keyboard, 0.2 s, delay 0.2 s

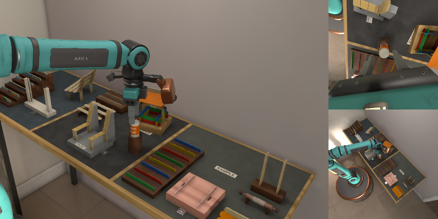R -86 587 1011, 0 100 -1, 15 1 99, 52. Camera 735, 2 48 88, 100 -4 0

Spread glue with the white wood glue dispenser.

-
